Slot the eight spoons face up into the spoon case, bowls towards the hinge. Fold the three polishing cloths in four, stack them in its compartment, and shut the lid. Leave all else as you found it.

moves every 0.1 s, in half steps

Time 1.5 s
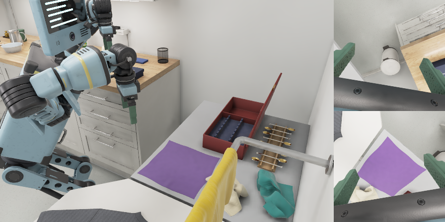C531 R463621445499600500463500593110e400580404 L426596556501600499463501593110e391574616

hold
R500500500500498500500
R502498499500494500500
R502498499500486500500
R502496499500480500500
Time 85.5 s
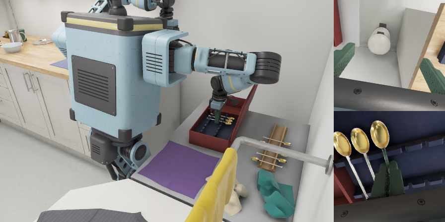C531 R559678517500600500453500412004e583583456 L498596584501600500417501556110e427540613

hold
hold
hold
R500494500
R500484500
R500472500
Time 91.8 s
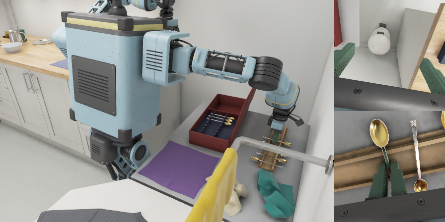C531 R622688489500600500449500414008e580584446 L498596584501600500417501556110e427540613

R500500500500500500497
hold
hold
R500500500500500500497
hold
hold
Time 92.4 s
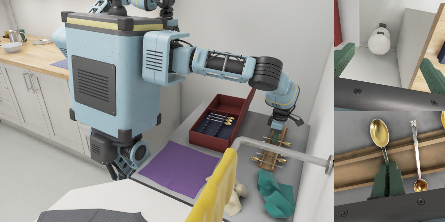C531 R622688489500600500449500414004e580584446 L498596584501600500417501556110e427540613

R500492500500500500504
R500482500
R500468500
R500454500
R500440500
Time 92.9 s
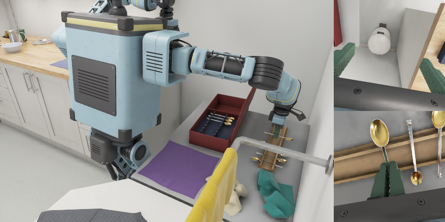C531 R622680489500600500449500414004e579583442 L498596584501600500417501556110e427540613

R498428501
R496420500
R496412500
R495404503
R493400504
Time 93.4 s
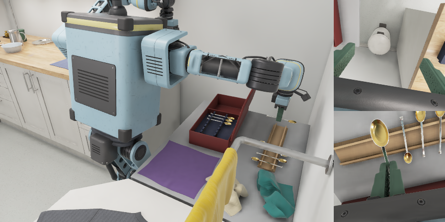C531 R621655490500600500449500414004e574580432 L498596584501600500417501556110e427540613

R493398504
R493400504
R486402507
R479404511
R470410515
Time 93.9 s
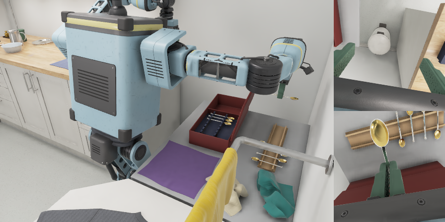C531 R617628491500600500449500414004e572578429 L498596584501600500417501556110e427540613

R459416521
R447432529
R436450534
R426470539501498502500
R417484544501496502500
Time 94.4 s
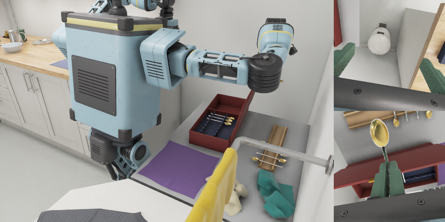C531 R599613500500600500450500414004e572577430 L498596584501600500417501556110e427540613

R411494546
R410500547500496500500
R409508546
R411514545501498502500
R417526544501498502500e520488535
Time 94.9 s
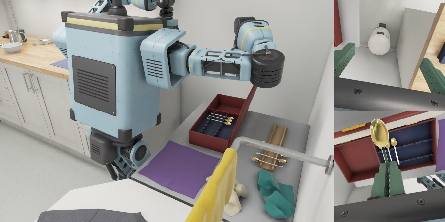C531 R574615512501600500452500412004e576575436 L498596584501600500417501556110e427540613

R424540540501498502500e518488536
R434556533
R444574521
R457582508
R471588496
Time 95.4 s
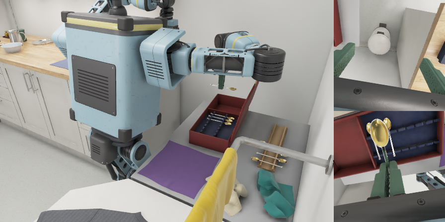C531 R559634518500600500452500412004e580575443 L498596584501600500417501556110e427540613

R482594487
R487598479
R491596478
R492592479
R494580483
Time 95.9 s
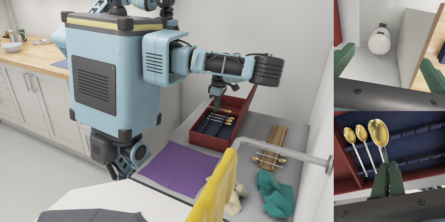C531 R556660513500600500452500412004e579581443 L498596584501600500417501556110e427540613

R496570488499498498500
R497554495e507506519
R498540496500500500500
R500524500
R499516498
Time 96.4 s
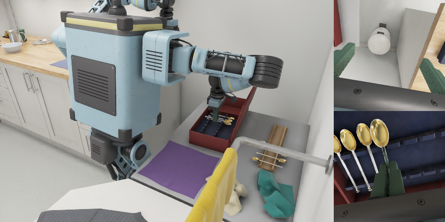C531 R555671512500600500453500412004e580583447 L498596584501600500417501556110e427540613

R500506500
hold
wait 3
R500502500
R500504500
R500510500
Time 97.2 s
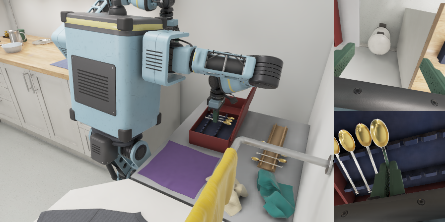C531 R555673512500600500453500412004e581584447 L498596584501600500417501556110e427540613

R500514500
R500514500
R500512500
R502512499
R502512499
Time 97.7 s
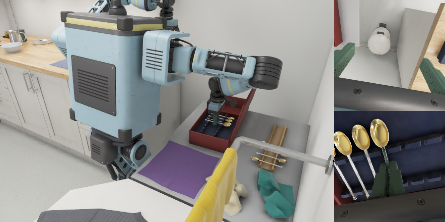C531 R555676511500600500453500412004e581585449 L498596584501600500417501556110e427540613

R500508500
R500504500
R500502500
hold
hold
R500500500500500500510
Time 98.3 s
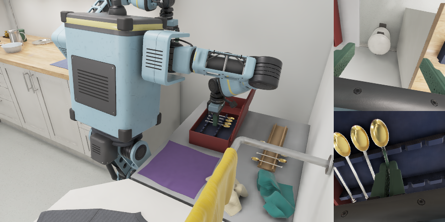C531 R555678511500600500453500412004e581585449 L498596584501600500417501556110e427540613

hold
hold
hold
R500498500
R500490500
R500478500
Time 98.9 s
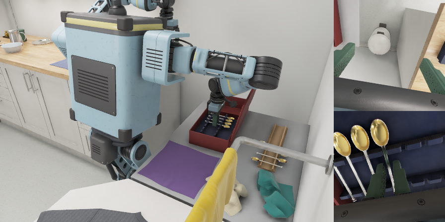C531 R555677511500600500453500412014e581585449 L498596584501600500417501556110e427540613

R500464500
R500456500
R500462500
R499474498
R498486501
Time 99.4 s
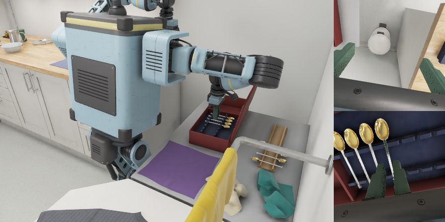C531 R555667511500600500453500412014e580582444 L498596584501600500417501556110e427540613

hold
hold
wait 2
R502500504 L498500501 B500500498
R501500506500498500500 L495500503500498500500 B500500496
R500500509 L494500505 B500500494
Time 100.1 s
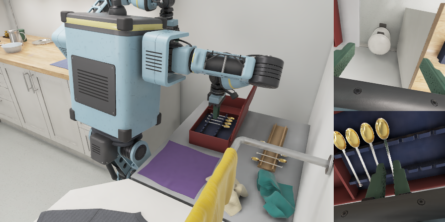C531 R555667511500600500453500412014e580582444 L498596584501600500417501556110e427540613

R499500512500496500500 L492500506500496500500 B500500492
R499500516500496500500 L488500508500496500500 B500500490
R498500519500496500500 L487500509500496500500 B500500488
R497500521500494500500 L485500510500494500500 B500500487
R500500522500494500500 L483500511500494500500 B500500485
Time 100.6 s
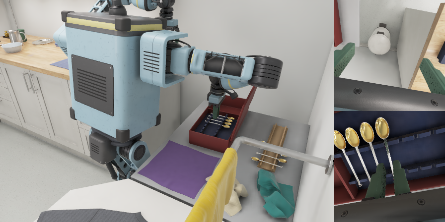C531 R555667512500600500453500412014e579583444 L498596584501600500417501555110e428540616

R499500525500494500500 L481500512500494500500 B500500483
R498500528500492500500e512494532 L481500512500492500500 B500500482
R499498530500492500500 L479500513500492500500 B500500481
R497498530500492500500 L478500513500492500500 B500500480
R498500532500492500500 L477500516500490500500 B500500478
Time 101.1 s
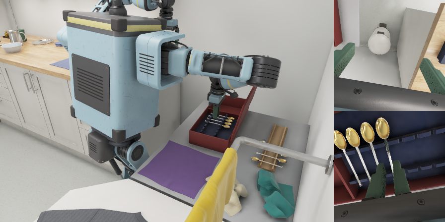C531 R555666512500600500453500412014e577582444 L498596584501600500417501555110e429540620

R499500534500490500500 L476500514500490500500 B500500478
R497500535500490500500 L476500514501492502500e472492507 B500500478
R497500535500492500500 L475500517501492502500 B500500477
R497500535502492499500 L475498517500490500500 B500500476
R498500537502490499500 L474498515500490500500 B500500476
